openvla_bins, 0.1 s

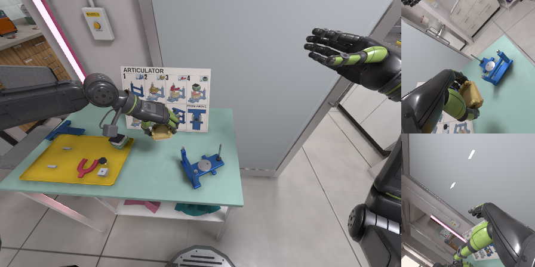R 257 -183 321, -98 -19 4, 17 -79 59, 96, tips 15 -12 123, 21 106 124, 4 106 125, -13 107 122, -28 104 102. L -136 -6 538, -4 50 87, -98 13 -12, 66, tips 16 -7 124, 21 -88 125, 5 -88 125, -12 -82 122, -27 -84 109. Base. Camera 568, 0 -69 -73

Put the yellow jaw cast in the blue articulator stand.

128 128 128 128 128 128 255 128 128 128 128 128 128 128 128 128 128 128 128 128 128 128 139 130 127 129 144 145 133 128 128 128 128 128 128 128 128 128 128 128 128 128 128 128 128 128 128
